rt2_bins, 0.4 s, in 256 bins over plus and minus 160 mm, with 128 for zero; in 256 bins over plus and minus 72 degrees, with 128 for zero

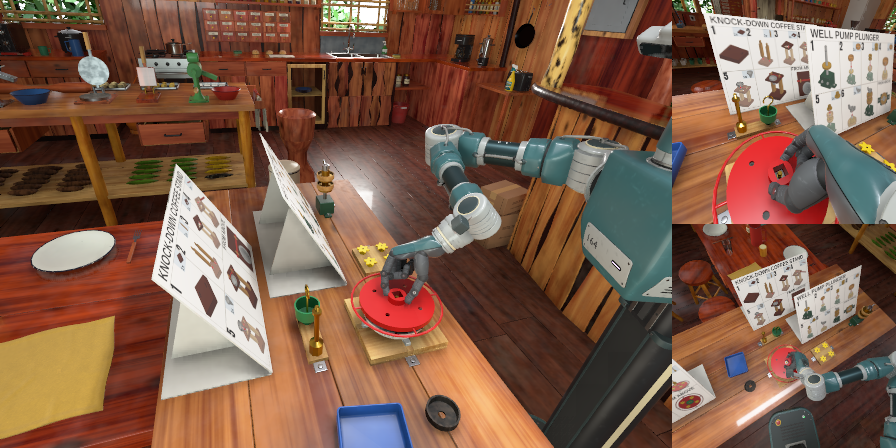R 473 19 93, 20 46 -86, 91 -41 -1, 19, tips 16 22 124, 16 68 125, 6 45 63, -10 43 56, -22 42 51. Base. Camera 587 576 593, 3 -85 -52, -100 -6 4

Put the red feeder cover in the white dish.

0 128 128 121 128 128 128 246 128 128 128 128 128 128 128 128 128 128 128 128 128 128 128 128 128 128
